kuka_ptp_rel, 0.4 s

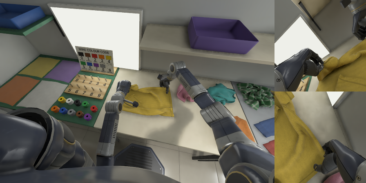R joints 12 58 -59 49 48 -77 -7, 585 -103 787, -35 -24 -91, 75 52 -42, 30, tips 15 16 125, 15 78 125, 6 43 75, -10 40 66, -21 39 59. L joints 53 -18 -50 110 0 -27 -14, 510 155 854, 57 0 -82, -82 0 -57, 0, tips 17 -46 121, 21 -59 126, 4 -53 123, -13 -50 122, -28 -52 109. Torso joints 561. Base. Head 11 55. Camera 104 14 1411, 56 11 -82, 20 -98 0

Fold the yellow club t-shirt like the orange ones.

R: PTP_REL {A1 1.40, A2 0.59, A3 0.82, A4 -1.89, A5 0.54, A6 0.30, A7 -3.29}
R: GRIP(29.9)
